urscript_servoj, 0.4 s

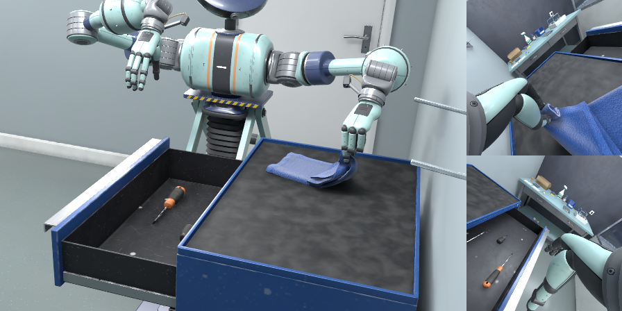R joints 112 33 -76 107 -101 99 -108, 517 -89 341, 0 0 -100, 100 0 0, 96, tips 15 -12 123, 21 106 124, 4 106 125, -13 107 122. L joints 122 62 -114 68 109 -59 -12, 641 490 258, 6 -1 -100, -97 24 -6, 0, tips 15 -37 124, 16 -55 125, 6 -45 63, -10 -43 56. Torso joints 322. Camera 1979 574 779, -89 -25 -38, -29 96 6
servoj([1.9518, 0.5763, -1.3307, 1.8762, -1.7699, 1.7221, -1.8849]) # right
rq_move(0) # right
set_thumb([0.015, -0.012, 0.123]) # right
set_index([0.021, 0.106, 0.124]) # right
set_middle([0.004, 0.106, 0.125]) # right
set_ring([-0.013, 0.107, 0.122]) # right
servoj([2.1247, 1.0890, -1.9982, 1.1928, 1.8987, -1.0212, -0.2047]) # left
rq_move(255) # left
set_thumb([0.015, -0.037, 0.124]) # left
set_index([0.016, -0.055, 0.125]) # left
set_middle([0.006, -0.045, 0.063]) # left
set_ring([-0.010, -0.043, 0.056]) # left
set_torso([0.322])

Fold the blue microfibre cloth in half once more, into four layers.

servoj([2.0236, 1.1006, -1.9803, 1.1569, 1.9083, -0.9398, -0.2537]) # left
set_thumb([0.017, -0.051, 0.119]) # left
set_index([0.018, -0.042, 0.120]) # left
set_middle([0.006, -0.044, 0.063]) # left
